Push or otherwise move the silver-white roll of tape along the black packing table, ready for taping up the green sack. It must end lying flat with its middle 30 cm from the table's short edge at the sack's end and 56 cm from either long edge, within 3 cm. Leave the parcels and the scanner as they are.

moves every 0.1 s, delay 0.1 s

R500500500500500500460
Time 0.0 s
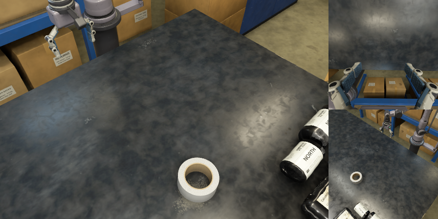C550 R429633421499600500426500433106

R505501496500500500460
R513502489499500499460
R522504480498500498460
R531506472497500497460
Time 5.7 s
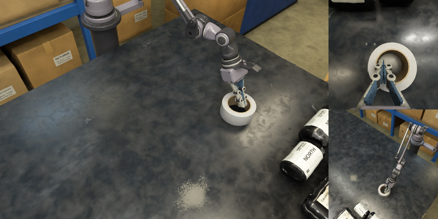C550 R568678409534586462426500433000

R519501531
R516501525
R512500518
R508500513
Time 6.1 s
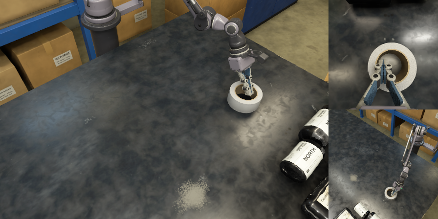C550 R575678420533586462426500433000

R504501507
hold
hold
R500500499
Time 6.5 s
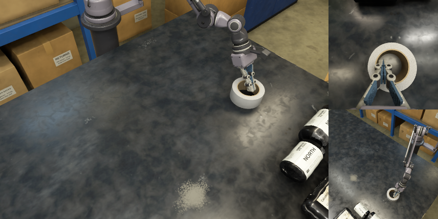C550 R578678424534586462426500433000

hold
hold
R500500499
hold
R500500499
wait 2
R496493496
R492485494
R494478495
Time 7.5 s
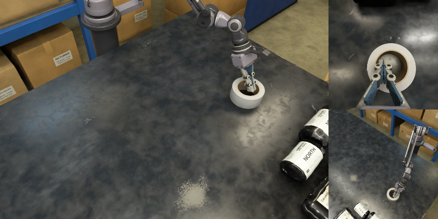C550 R576676422534586462426500433000

R496473499500500500540
R492467504500500500540
R485462509500500500540
R479462513500500500540
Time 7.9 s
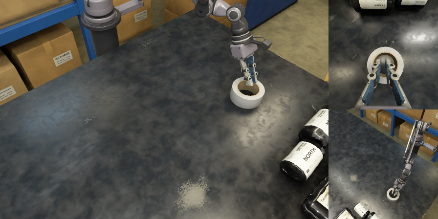C550 R573663423534586463426500433036

R476465514500500500540
R479474512500500500540
R485484508500500500529
R492492504
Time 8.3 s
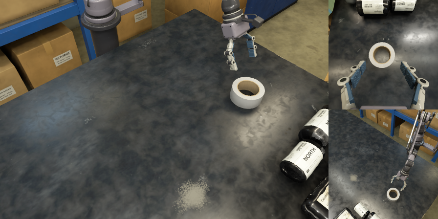C550 R563649428534587463426500433097

hold
hold
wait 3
R501500501
hold
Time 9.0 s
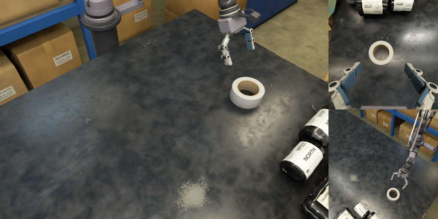C550 R562648429533587463426500433106

hold
hold
hold
hold
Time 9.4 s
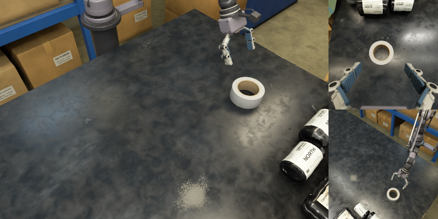C550 R562648429533587463426500433106

hold
hold
hold
hold
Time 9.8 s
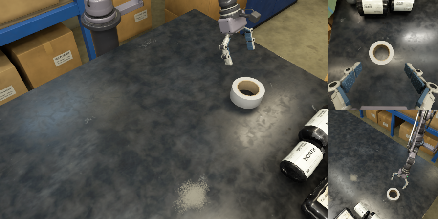C550 R562648429533587463426500433106

done
